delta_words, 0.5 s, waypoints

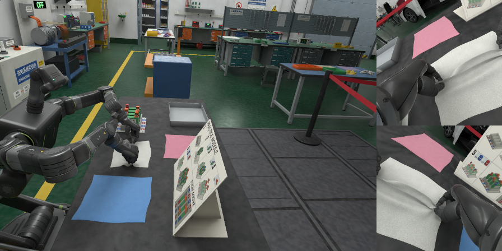R -230 699 993, -4 98 17, 99 1 15, 0, tips 16 42 123, 17 56 124, 6 45 62, -10 43 56, -22 41 51. L -261 699 1188, 1 98 -18, -99 -2 -15, 0, tips 16 -40 123, 17 -55 124, 6 -45 63, -10 -43 56, -22 -42 51. Base. Camera 1513, 3 44 90, 100 -8 0

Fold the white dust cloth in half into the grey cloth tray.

R up 19 tipaway 0t501517493i503482493m500500500r499500499l501501499 L right 1 up 20 away 1 tipaway 0t504466482i506529483m500500500r500499500l501501500 B500500500
